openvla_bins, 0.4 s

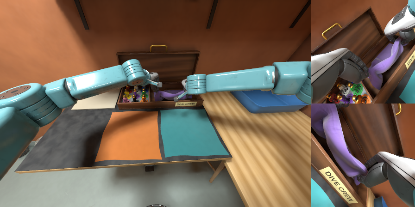R 186 -55 594, 33 49 81, -12 -83 55, 0, tips 16 41 122, 21 55 125, 4 57 124. L 3 -73 561, 19 58 79, -25 81 -54, 0, tips 15 -43 122, 21 -55 125, 5 -53 123. Base. Head -3 43. Camera 426, 0 -73 -68

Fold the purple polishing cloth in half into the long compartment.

128 116 136 138 120 133 0 128 128 128 128 128 128 128 128 128 127 115 141 140 130 126 1 128 128 128 128 128 128 128 128 128 128 128 128 128 128
